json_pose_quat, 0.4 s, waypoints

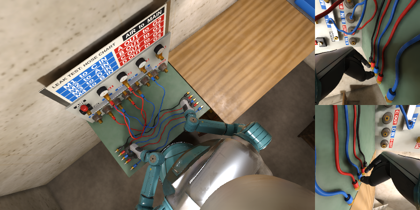R 352 -269 893, 2 -71 -71, 100 1 2, 7, tips 15 31 125, 15 62 125, 6 44 74. L 348 237 898, 10 70 -70, -99 9 -5, 7, tips 15 -31 124, 16 -62 126, 7 -44 74. Base. Camera 236 106 2104, 19 -16 -97, -64 -77 0
{"right": {"position": [0.352, -0.269, 0.893], "rotation": [0.277, 0.653, 0.654, -0.262], "gripper": 0.007, "thumb": [0.015, 0.031, 0.125], "index": [0.015, 0.062, 0.125], "middle": [0.006, 0.044, 0.074]}, "left": {"position": [0.348, 0.237, 0.898], "rotation": [0.301, -0.629, 0.675, 0.240], "gripper": 0.007, "thumb": [0.015, -0.031, 0.124], "index": [0.016, -0.062, 0.126], "middle": [0.007, -0.044, 0.074]}, "base": [0.000, 0.000, 0.000]}

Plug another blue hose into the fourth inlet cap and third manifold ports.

{"right": {"position": [0.352, -0.268, 0.893], "thumb": [0.016, 0.030, 0.124], "index": [0.016, 0.062, 0.125]}, "left": {"position": [0.346, 0.235, 0.893], "rotation": [0.300, -0.632, 0.673, 0.242], "thumb": [0.015, -0.031, 0.125], "index": [0.016, -0.063, 0.126]}}
